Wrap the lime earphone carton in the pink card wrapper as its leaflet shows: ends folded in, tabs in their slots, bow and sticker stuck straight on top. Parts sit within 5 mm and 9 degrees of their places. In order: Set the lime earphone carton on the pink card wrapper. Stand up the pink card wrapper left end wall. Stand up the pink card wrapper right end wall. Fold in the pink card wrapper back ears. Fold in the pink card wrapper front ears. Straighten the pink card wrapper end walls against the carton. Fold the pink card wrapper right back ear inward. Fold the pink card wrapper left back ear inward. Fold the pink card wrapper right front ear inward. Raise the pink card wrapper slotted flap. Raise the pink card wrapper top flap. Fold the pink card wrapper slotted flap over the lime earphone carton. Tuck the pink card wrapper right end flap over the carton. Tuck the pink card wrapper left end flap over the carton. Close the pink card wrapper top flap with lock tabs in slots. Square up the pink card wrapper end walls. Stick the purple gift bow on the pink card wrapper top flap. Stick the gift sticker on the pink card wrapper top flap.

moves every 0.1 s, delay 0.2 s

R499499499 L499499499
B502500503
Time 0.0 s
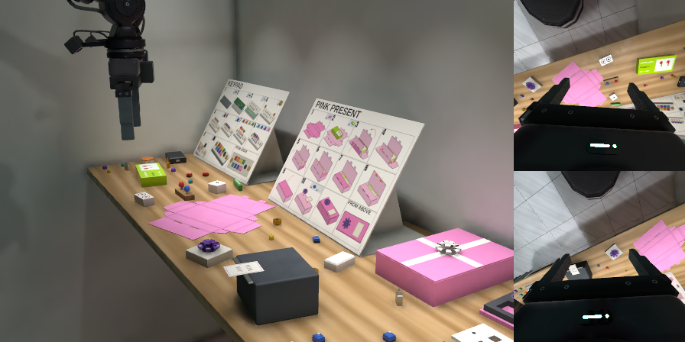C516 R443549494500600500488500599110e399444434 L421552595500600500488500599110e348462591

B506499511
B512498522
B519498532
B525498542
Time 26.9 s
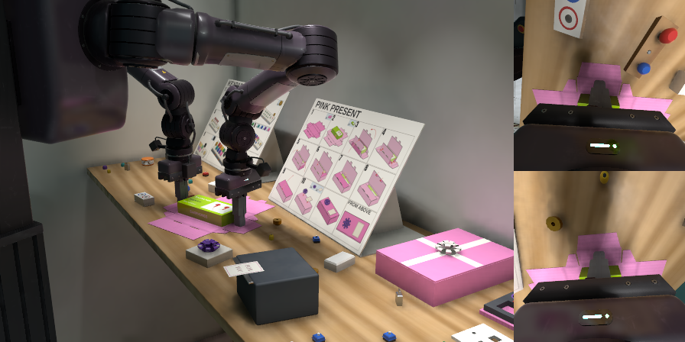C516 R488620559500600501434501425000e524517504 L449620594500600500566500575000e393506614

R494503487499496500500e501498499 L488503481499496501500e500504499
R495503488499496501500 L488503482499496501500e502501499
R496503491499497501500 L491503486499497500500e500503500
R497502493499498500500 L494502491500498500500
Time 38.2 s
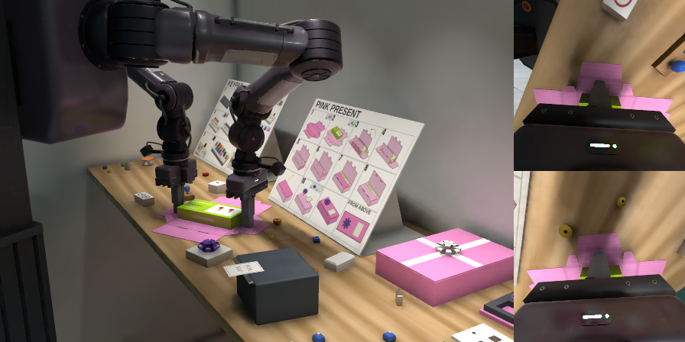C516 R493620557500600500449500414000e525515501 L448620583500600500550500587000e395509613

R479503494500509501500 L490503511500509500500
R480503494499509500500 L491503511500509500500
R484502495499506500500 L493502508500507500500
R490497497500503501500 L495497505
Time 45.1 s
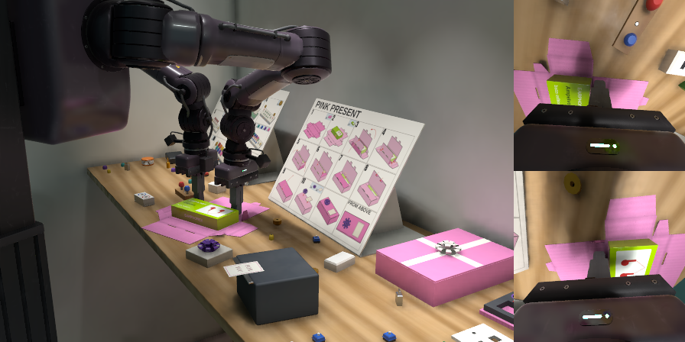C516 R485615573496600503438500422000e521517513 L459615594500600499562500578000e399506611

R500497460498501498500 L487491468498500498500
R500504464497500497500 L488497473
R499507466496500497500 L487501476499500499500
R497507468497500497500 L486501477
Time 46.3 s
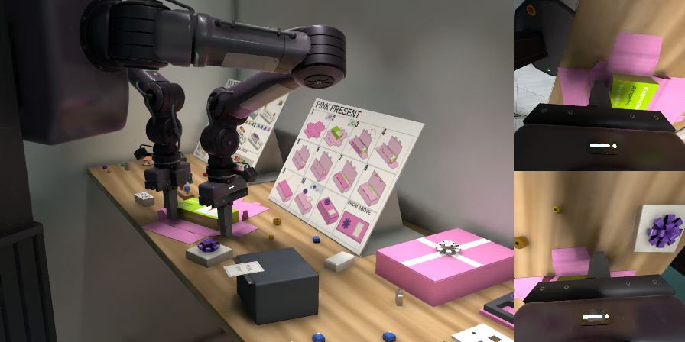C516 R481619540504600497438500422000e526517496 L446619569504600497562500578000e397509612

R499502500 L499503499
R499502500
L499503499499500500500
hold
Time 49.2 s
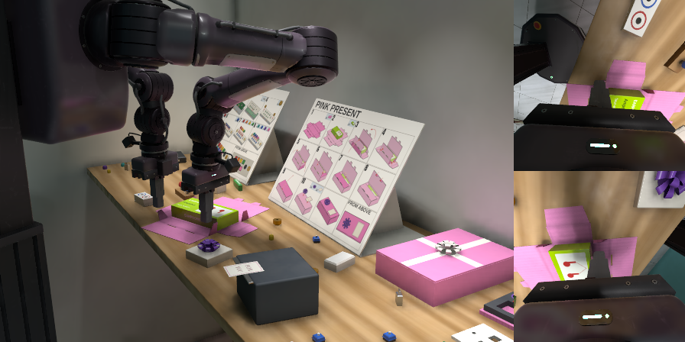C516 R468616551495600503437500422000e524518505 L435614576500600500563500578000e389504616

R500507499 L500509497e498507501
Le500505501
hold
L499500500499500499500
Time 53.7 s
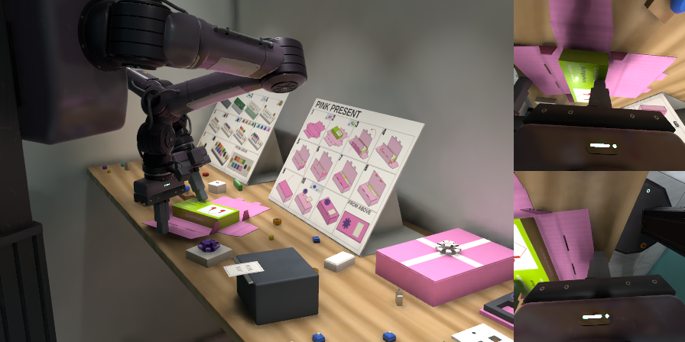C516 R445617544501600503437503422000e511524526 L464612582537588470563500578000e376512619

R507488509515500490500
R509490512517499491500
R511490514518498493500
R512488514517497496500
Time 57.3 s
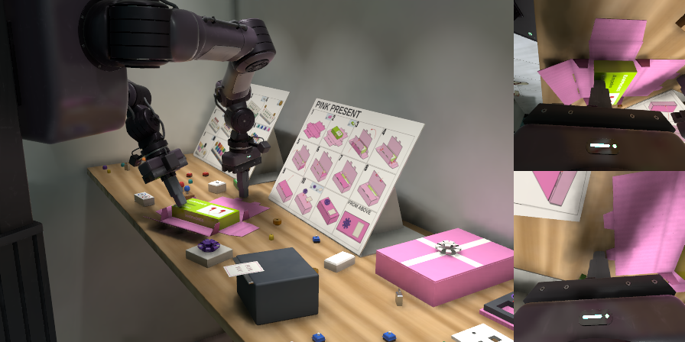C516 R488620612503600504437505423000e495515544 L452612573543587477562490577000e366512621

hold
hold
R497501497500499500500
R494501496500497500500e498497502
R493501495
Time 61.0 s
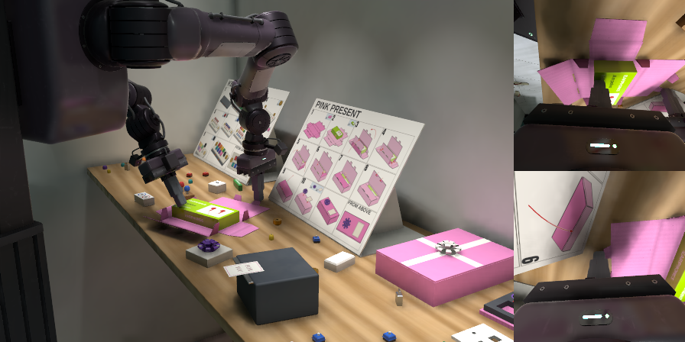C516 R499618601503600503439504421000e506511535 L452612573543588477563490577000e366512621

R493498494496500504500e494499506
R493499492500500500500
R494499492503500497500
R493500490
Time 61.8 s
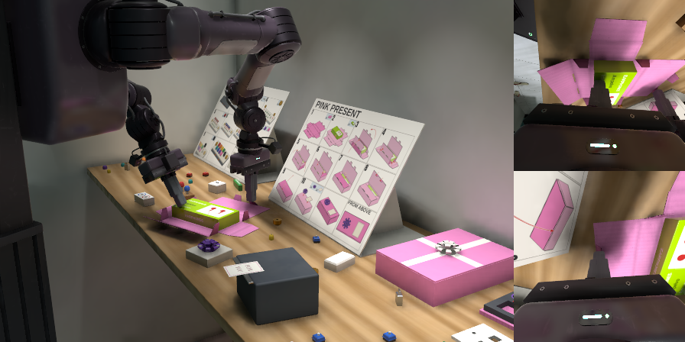C516 R494616597501600502439503421000e508509533 L452612573543588477563490577000e366512621

R493503521
R492511509
R495515498
R498513495
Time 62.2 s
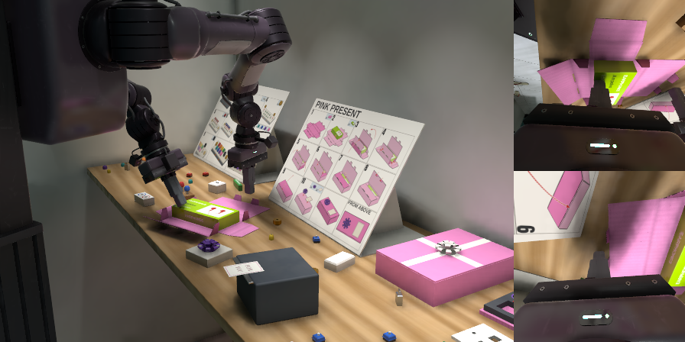C516 R492616606503600504439505421000e503510538 L452612573543587477563490577000e366512621

R499508497
R499503499
R500502499
R500501499
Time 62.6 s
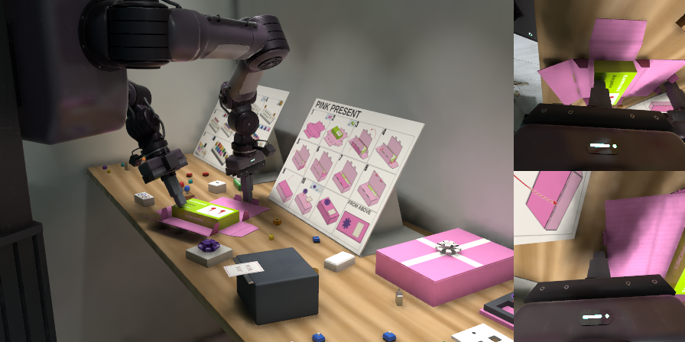C516 R491620605503600505439506421000e502513539 L452612573543587477563490577000e366512621

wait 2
R499501495
R498500492500501500500
R497500491
R498500494
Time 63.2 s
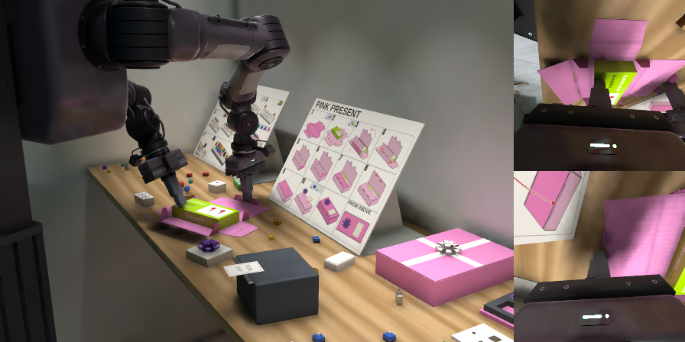C516 R491620604503600505439506421000e503513538 L452612573543587477563490577000e366512621

R498498496
R497497496
R497494496498500502500
R497492496496500504500
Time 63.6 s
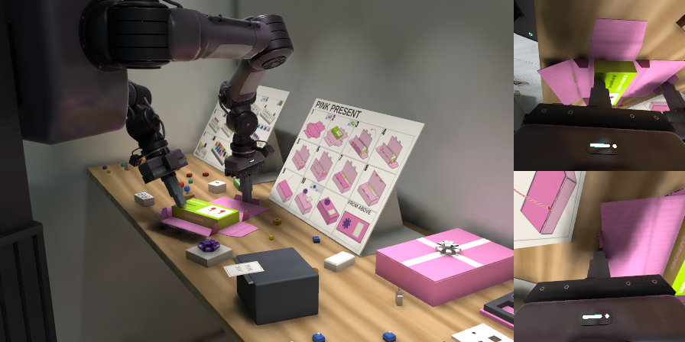C516 R491620603504600505438506422000e504513537 L452612573543587477563490577000e366512621

R496488496493500506500
R494485494491499507500
R492483492490499509500e487493514
R490483490488500511500
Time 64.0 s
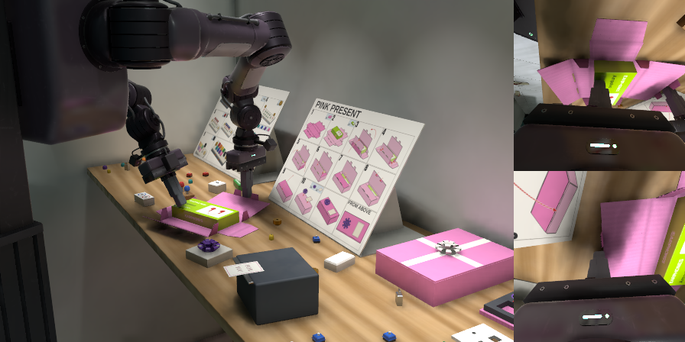C516 R491616602498600498438497422000e503511538 L452612573543587477563490577000e366512621

R488485488488500513500
R488489487489501513500
R491494490493501509500
R493499493497500505500
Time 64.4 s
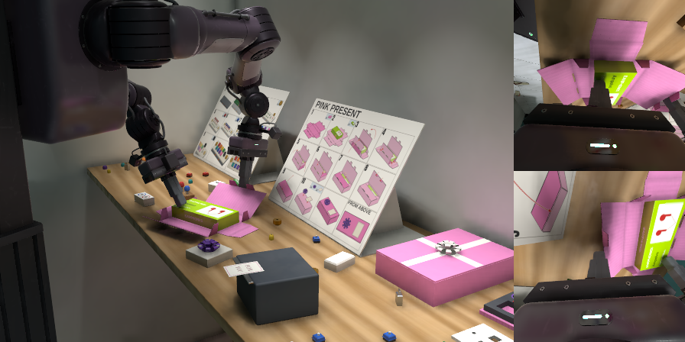C516 R488609599483597482440475424000e498509543 L452612573543587477563490577000e366512621

hold
R496502496
hold
hold
R501503501499500499500
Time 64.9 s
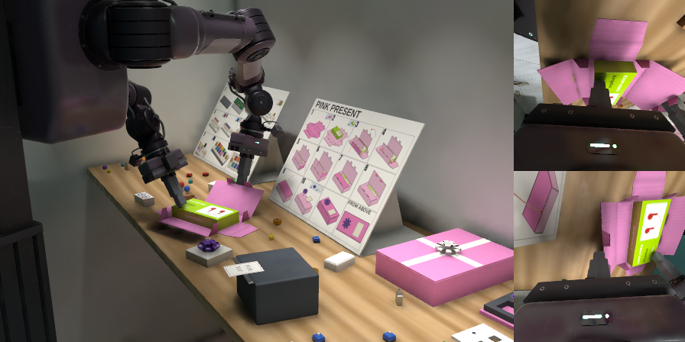C516 R487607598478595478441469426000e495510545 L452612573543587477563490577000e366512621

R506504506500501498500
R508508512502501496500
R508513516503500495500
R505519512503500495500
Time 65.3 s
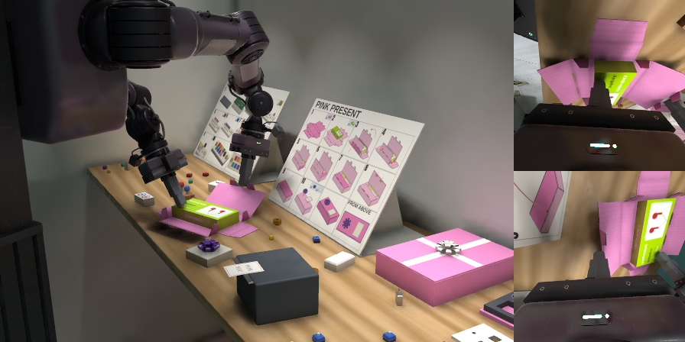C516 R489609601481596479439471426000e490512548 L452612573543587477563490577000e366512621

R502521506503500497500
R501515500503500498500
R500506498
hold
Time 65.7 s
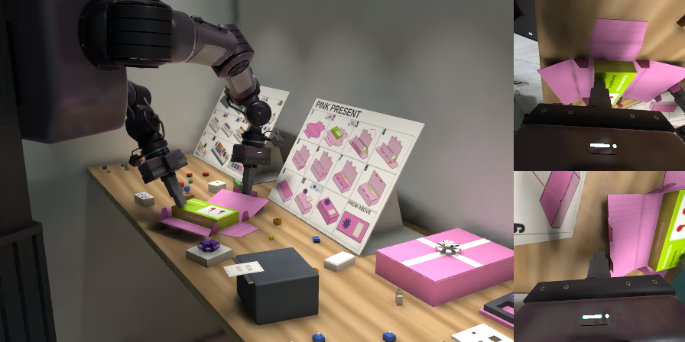C516 R490617605485597482438477425000e484518550 L452612573543587477563490577000e366512621

hold
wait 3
R501499497
R501499496
hold
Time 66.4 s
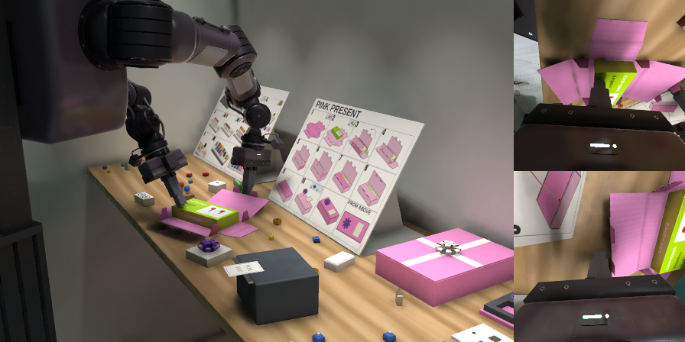C516 R491618605486598483438478425000e485518549 L452612573543587477563490577000e366512621

hold
hold
R498500491497500503500
R497500484494500505500
R497498485494500505500
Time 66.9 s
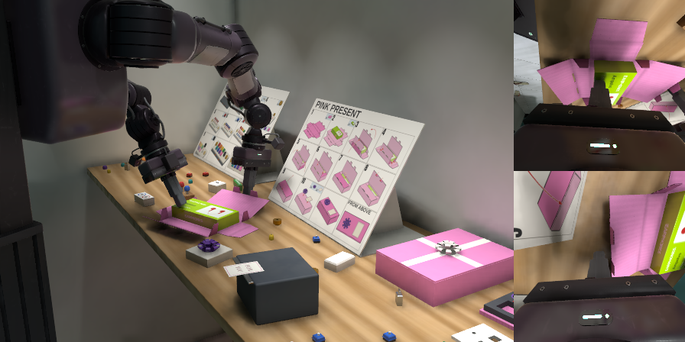C516 R491618605486598483438478425000e486518549 L452612573543587477563490577000e366512621

R497494489495500505500e488503505
R495488490495500507500e495495503
R493484488496501508500e506488500
R491481485498503509500e521481492
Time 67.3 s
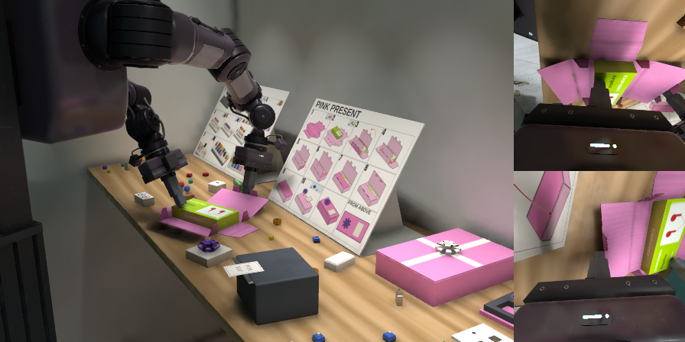C516 R490617600479594475440467427000e481520551 L452612573543587477563490577000e366512621

R488479482501504510500
R484477478503504510500
R480475475504504509500
R477479472504503505500
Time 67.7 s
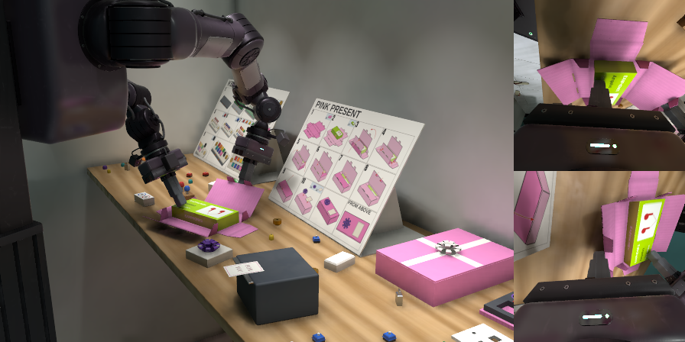C516 R485607594464589474443456431000e498510542 L452612573543587477563490577000e366512621

R475486470504502501500
R474495470506500497500
R476502472508500493500e520500466
R480507476510500491500
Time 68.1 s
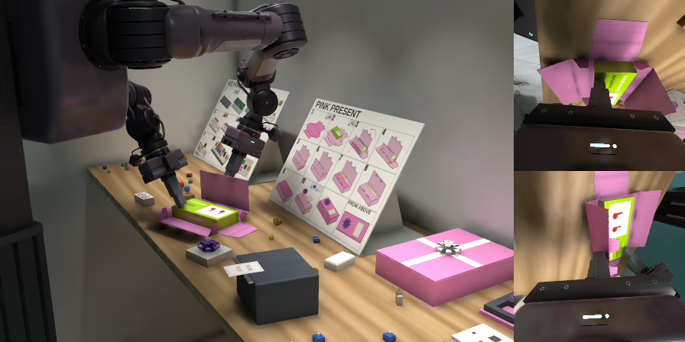C516 R477600583458589481442457430000e513507528 L452612573543587477563490577000e366512621

R486507483511500491500
R504498496507500494500
R524489507503500498500
R538489513502499498500
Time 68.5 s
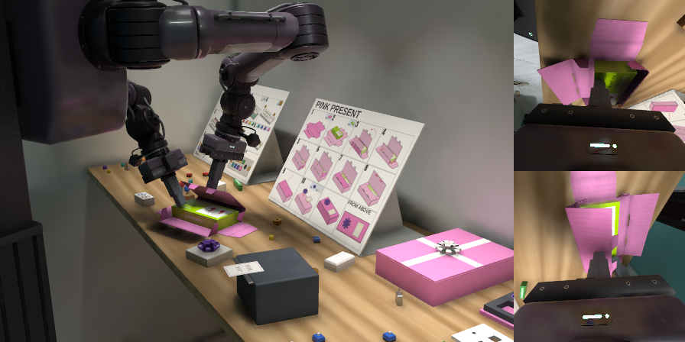C516 R469602573470595496438477425000e521507514 L452612573543587477563490577000e366512621

R544493513503499497500
R546498508503500497500
R546500501503500497500
R541503483502500496500
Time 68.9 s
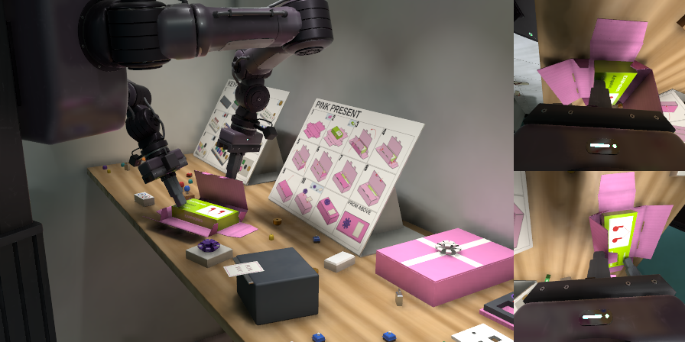C516 R484598578473596500438482424000e522504512 L452612573543587477563490577000e366512621

R532505466502500494500 L500504500
R511508456503499492500 L501500500
R491509454503499491500 L504496501
R481507464502500493500 L513495506498500502500
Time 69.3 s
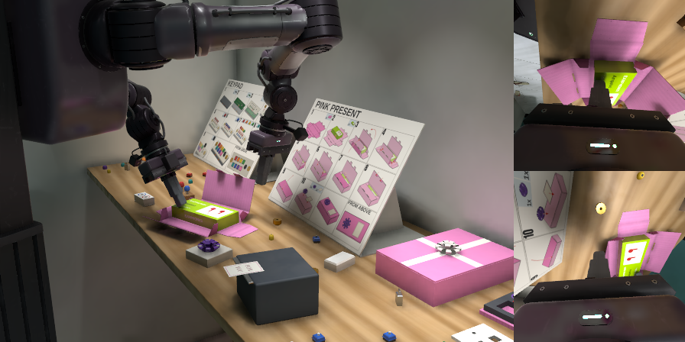C516 R502600573479598503437489423000e526504502 L452612573542588477563490577000e366512621

R479505476501500495500e501501487 L520497511496500504500
R480505481501500496500e500500493 L524499514495500504500
R481504481501500496500 L523500513495500504500
R478503482501500496500 L514500507
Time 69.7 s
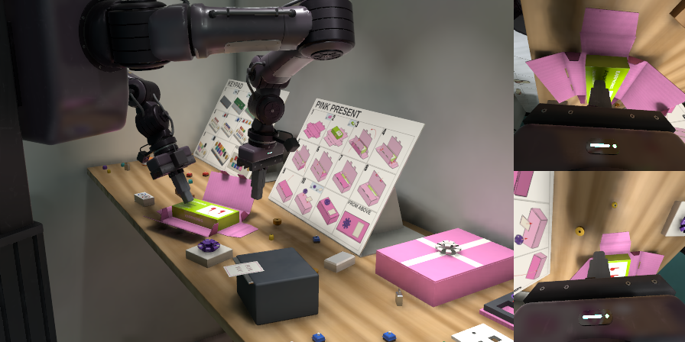C516 R497603556489599507437499422000e528505488 L457610576539588474563494578000e370512620

R475503483501500497500 L504500502
R474503483502500497500 L499501501
R475503485502500497500 L499502501
R475502487501500497500 L499504500
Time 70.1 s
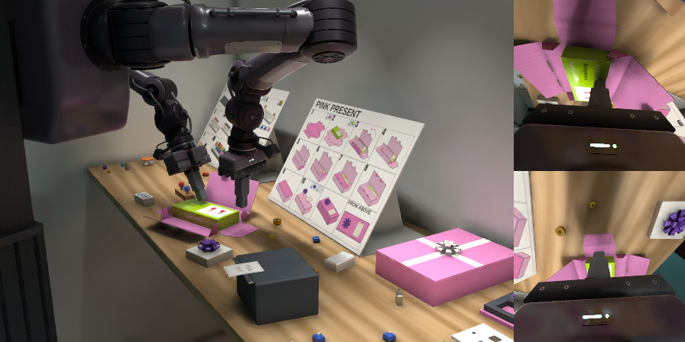C516 R488605548495599509437504422000e528506485 L464611580536588470563500578000e376512619

R474502489500500497500e500502519 L499504500
R473502490500500497500e500502524 L499504500
R474502490500501497500 L499506500
R474502491500501497500
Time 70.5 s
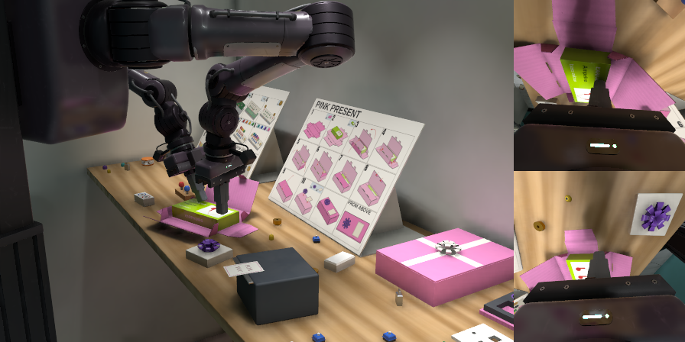C516 R477606542499599512437509423000e528508489 L464612580536588470563500578000e376513619

R473502493501500498500
R473502494501500498500e491505537
R472503494501500497500e485504547
R466509499500500495500e473514564
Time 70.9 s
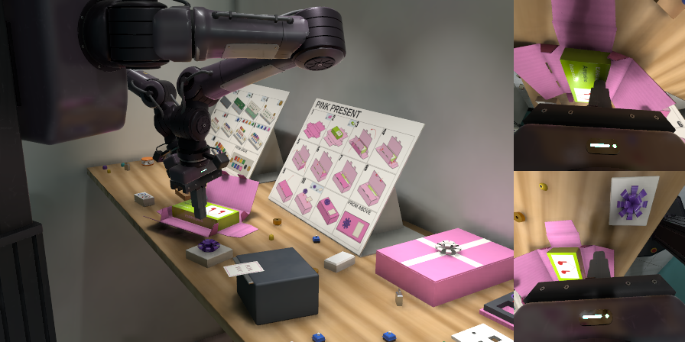C516 R466607538504599513437512423000e526511501 L464612580537588470563500578000e376513619

R461515505500500495500e458521571
R466519512501500496500e459514559
R478519514e470506536
R490512508501500499500
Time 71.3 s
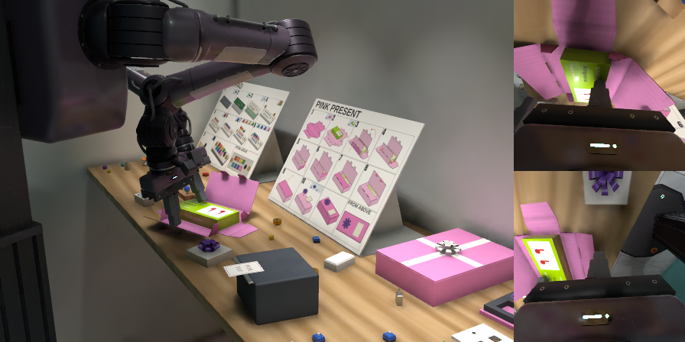C516 R451611537510599514438517423000e512516527 L464612580537588470563500578000e376513619

R497505502
hold
hold
hold
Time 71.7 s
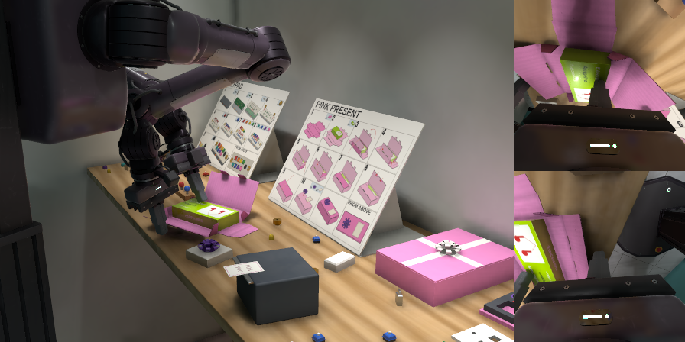C516 R445617541512598515438520424000e503519537 L464612580537588470563500578000e376513619

hold
R500499500
R500499501
R500500501
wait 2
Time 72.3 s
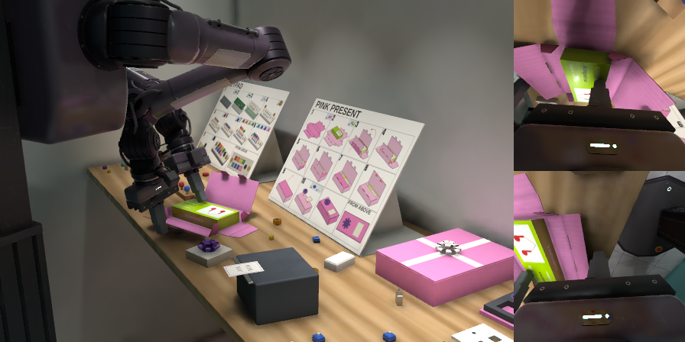C516 R445617541512598515438519424000e503519537 L464612580537588470563500578000e376513619

hold
R504498506503501498500e496491506
R507497512506501495500e488485515
R507493512508500494500e485486516
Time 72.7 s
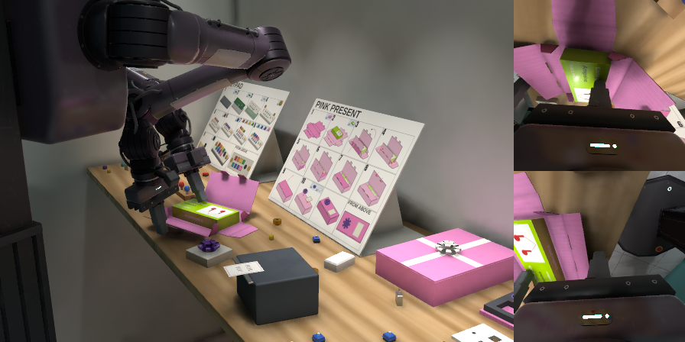C516 R445617541512598516438520424000e503519537 L464612580537588470563500578000e376513619

R508489510510500494500e486486515
R510487511511499496500e492484508
R512485512510498498500
R514485514509497502500
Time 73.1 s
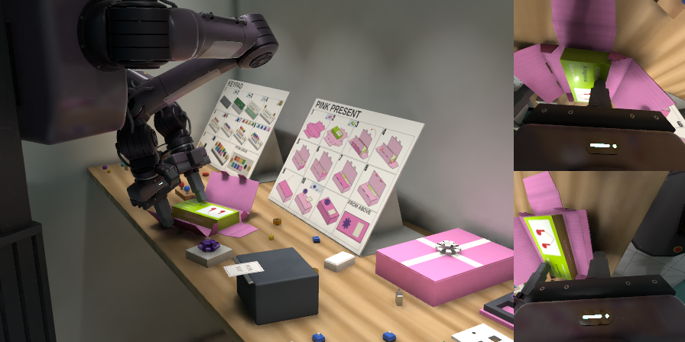C516 R448613547520594529440535428000e497513543 L464612580537588470563500578000e376513619

R517486516508496505500
R520488519503497506500e545482449
R521492521497498507500e540488447
R520498523493499509500e527488456
